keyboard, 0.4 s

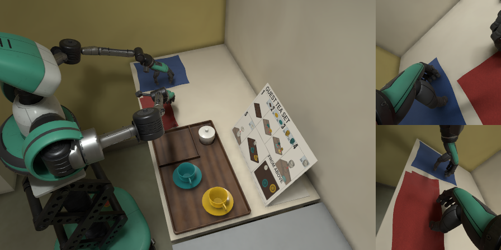R -178 1100 1105, -2 100 4, 13 -4 99, 55, tips 15 12 125, 21 82 126, 4 82 125, -12 82 122, -28 84 110. L -192 1112 1313, 0 100 -1, -97 0 -23, 56, tips 15 -11 124, 21 -82 125, 4 -82 125, -13 -82 122, -28 -84 109. Base. Camera 1142, -4 75 66, 100 5 0

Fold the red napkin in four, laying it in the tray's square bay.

R> a21 f2 w10 q15 l1
